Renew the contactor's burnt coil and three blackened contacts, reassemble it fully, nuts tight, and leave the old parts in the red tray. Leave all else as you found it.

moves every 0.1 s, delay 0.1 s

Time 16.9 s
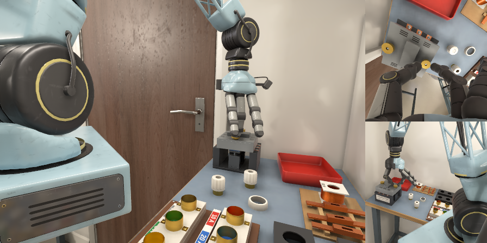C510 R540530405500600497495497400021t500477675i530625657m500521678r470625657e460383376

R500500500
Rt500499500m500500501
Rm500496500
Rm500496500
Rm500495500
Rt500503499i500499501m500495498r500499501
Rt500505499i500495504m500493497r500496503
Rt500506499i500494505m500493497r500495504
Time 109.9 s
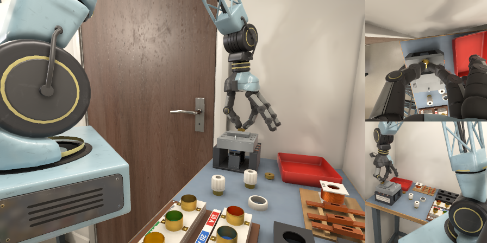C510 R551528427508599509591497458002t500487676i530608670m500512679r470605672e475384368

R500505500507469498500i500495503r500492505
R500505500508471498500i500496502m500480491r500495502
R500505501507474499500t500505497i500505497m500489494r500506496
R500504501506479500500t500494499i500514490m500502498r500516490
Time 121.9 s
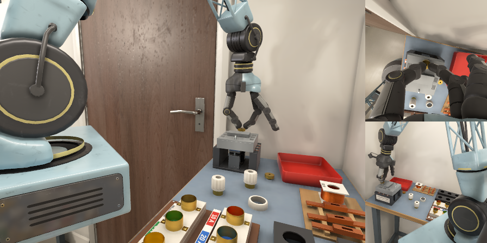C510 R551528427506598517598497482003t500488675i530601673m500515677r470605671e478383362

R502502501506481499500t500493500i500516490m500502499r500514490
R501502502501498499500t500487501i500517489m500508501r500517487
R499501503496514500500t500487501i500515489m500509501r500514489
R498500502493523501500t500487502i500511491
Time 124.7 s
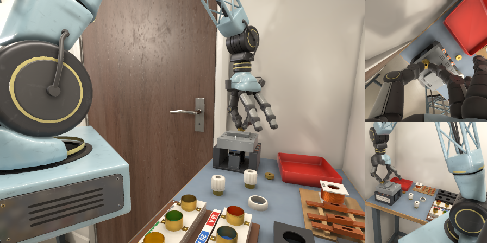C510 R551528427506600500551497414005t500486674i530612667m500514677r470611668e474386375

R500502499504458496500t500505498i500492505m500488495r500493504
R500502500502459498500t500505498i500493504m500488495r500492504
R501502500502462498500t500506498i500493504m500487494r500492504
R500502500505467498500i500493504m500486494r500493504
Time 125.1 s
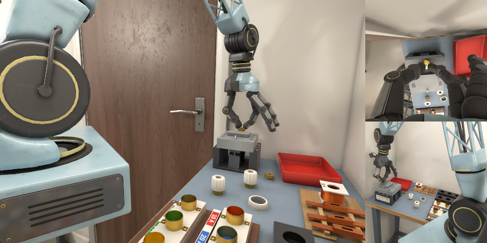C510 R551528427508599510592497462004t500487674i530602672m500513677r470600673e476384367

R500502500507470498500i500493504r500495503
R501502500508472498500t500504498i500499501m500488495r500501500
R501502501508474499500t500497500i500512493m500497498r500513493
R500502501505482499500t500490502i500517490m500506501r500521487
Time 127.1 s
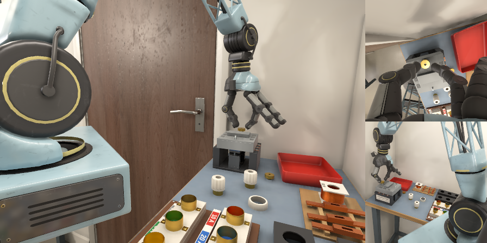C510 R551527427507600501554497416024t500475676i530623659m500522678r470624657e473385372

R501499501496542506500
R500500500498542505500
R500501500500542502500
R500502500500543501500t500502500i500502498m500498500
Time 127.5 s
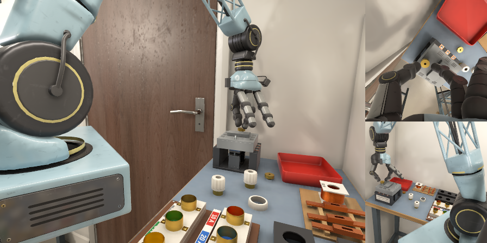C510 R551527427500600497494497400024t500475676i530623659m500522678r470625657e473387380

R500501500500543500500t500504500m500495500
R500502500500542500500t500504500
R500502500500542500500t500504500m500495500
R500502500500539500500t500504500m500495500
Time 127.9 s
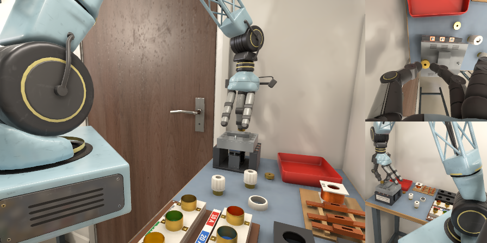C510 R551528427498600498442497419016t500479676i530622659m500518678r470625657e470389385

R500502500500531500500t500499500m500495500
R499502500500517500500m500499500e495503510
R500502500499498500500t500503499i500502498m500495498r500499501
R500502500499480500500t500505499i500499500m500493497r500494505
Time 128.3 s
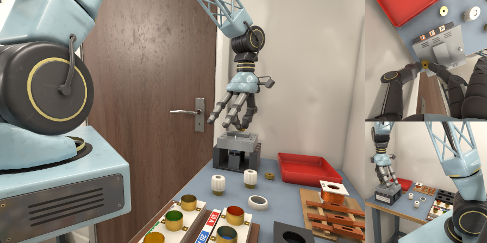C510 R551528427498600498423497437013t500479675i530622660m500515678r470625657e468390388

R500502500500467500500i500498502r500493506
R500502499500459500500t500505499i500498502r500492506
R500502500500456500500t500505498i500499501m500493497r500492506
R501502500500456501500t500505498i500497502m500492497r500492506
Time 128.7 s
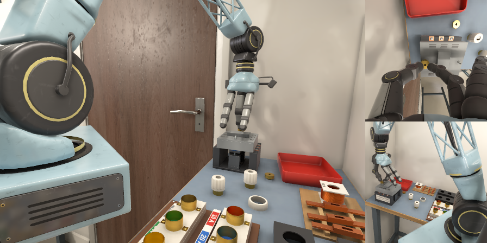C510 R551528427499600497466497406008t500482675i530618663m500513677r470616664e471389384

R501502500500456501500t500506498i500496503m500491497r500492505
R501502500500456499500i500496503m500490496r500492505
R500502500501455497500t500506499i500494504m500489496r500493504
R499502500502456495500t500505498m500488495r500493504
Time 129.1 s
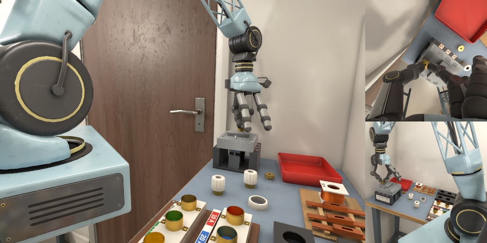C510 R551528427503600497529497404004t500486673i530613667m500513677r470606670e473387379

R499502499504457494500t500505498i500494504m500486494r500493504
R500502499504457494500i500493504r500493504
R500502500503458497500i500493504r500494503
R500502501501460499500
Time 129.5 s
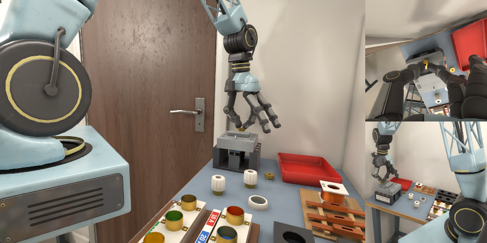C510 R551528427509599506579497438004t500486673i530605672m500513677r470599675e474384371

R500502500503464498500i500494503r500497501
R500502500507468498500
R500502500508470498500i500496502
R500502500508473498500t500501499i500505497m500491496r500507497
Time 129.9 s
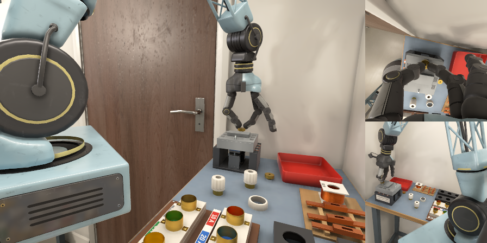C510 R551528427506598517598497481004t500486673i530599674m500513677r470595676e478383363

R500502501507477499500t500495501i500516490m500502499r500517491
R500502501504486500500t500490502i500523485m500509501r500524485
Rt500489503m500511502r500520486
R498502501t500489503i500511491r500514489
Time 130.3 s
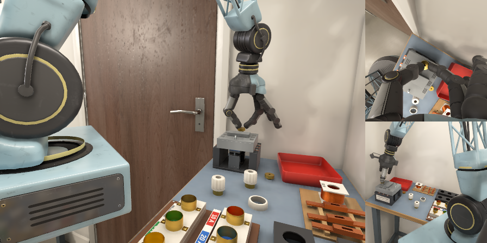C510 R551528427503597524600497502017t500479675i530620661m500519677r470617663e481383359

Rt500494502m500504501
Rt500498500i500503497
Rt500501500i500504496
R500499500
R500496500499504500500i500505496
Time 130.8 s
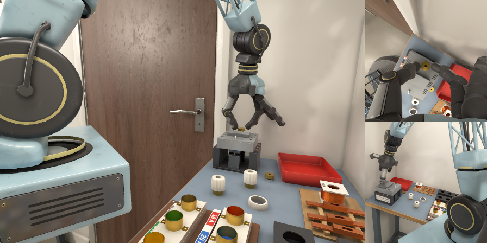C510 R551529427503597524600497502025t500474676i530621660m500523678r470624657e481383359

R500494500497509500500t500499500m500502500
R499495501495517501500t500497500i500503497m500503500
R499498501493523501500
R500500502492527501500
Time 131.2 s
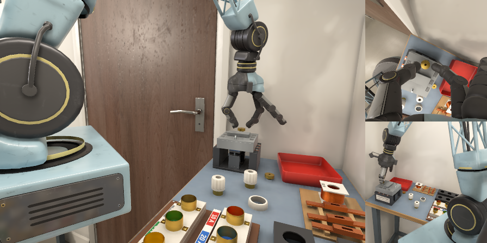C510 R551527427505598518599498484028t500474676i530625657m500524678r470624657e477382362

R500500502494531501500
R500500501496534502500
R499500500496536502500
R500500501496537503500
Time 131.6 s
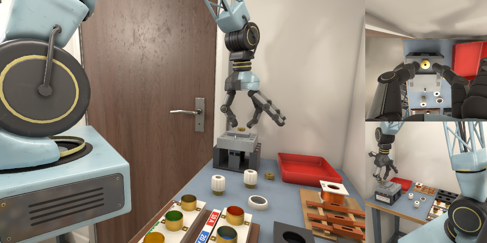C510 R551527427508599507581498441030t500472676i530625657m500525678r470624657e473384370

R500500502496535504500
R501500500495532506500
R501502500496522505500
R501505501
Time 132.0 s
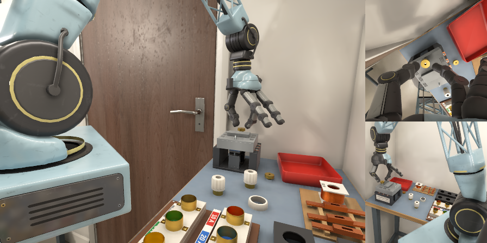C510 R551527427502600497541497409030t500472676i530625657m500525678r470624657e474387378

R500504500500501501500
hold
R500500500
hold
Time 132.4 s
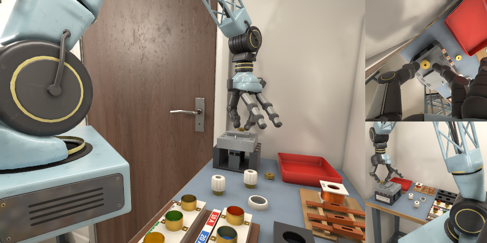C510 R551528427501600497540497408030t500472676i530625657m500525678r470624657e475387378

hold
hold
R499503500
R499506500
R499507500
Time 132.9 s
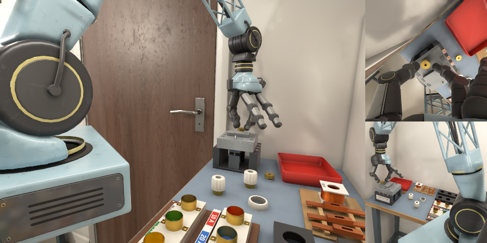C510 R551529427501600497540497408030t500472676i530625657m500525678r470624657e475387379

R500505500
hold
hold
Rt500502500m500498500
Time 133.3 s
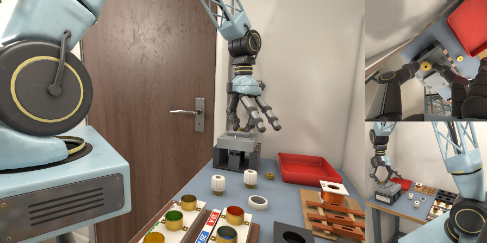C510 R551531427501600497540497408030t500472676i530625657m500525678r470624657e475388380

Rt500506500m500495500
Rm500495500
Rt500506500m500495500
Rt500501500m500499500
Rt500506498i500498502m500492497r500498502
Rt500510496i500493506m500484494r500493506
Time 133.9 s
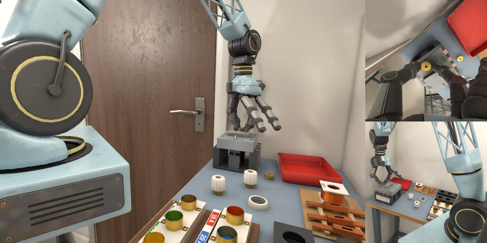C510 R551531428501600497540497408022t500476677i530625657m500521678r470624657e475388379

Rt500514494i500493506m500479491
Ri500492506m500480492r500492506
Rt500514495i500492506m500479492r500492506
Ri500492506r500492506
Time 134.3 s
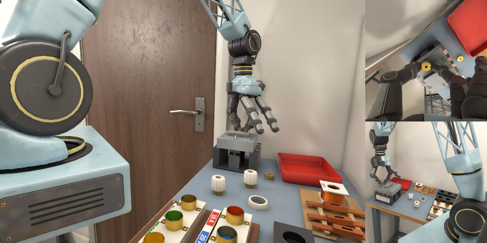C510 R551531428501600497540497408019t500478676i530614665m500520678r470614666e475388380

Ri500492505r500492505
Ri500492505r500492505
Ri500492505r500492505
Ri500492505r500492505
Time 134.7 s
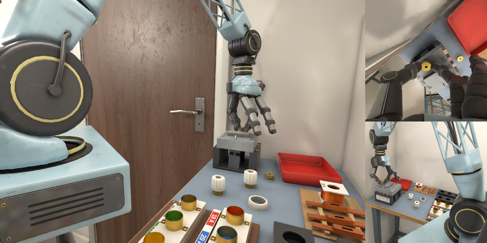C510 R551531428501600497540497408019t500478676i530605671m500520678r470604672e475388380

R500499499i500492505r500492504
R500498499
hold
R500498500i500499500m500480492r500496501
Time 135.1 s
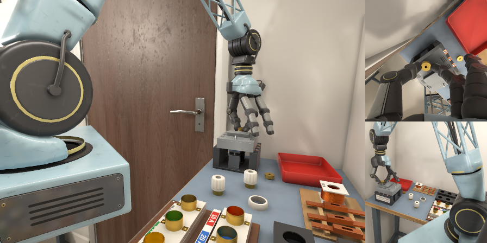C510 R551530427501600497540497408019t500478676i530598675m500520678r470597675e475388379

R500498500
R500497500
R500496500i500498501
R500495500
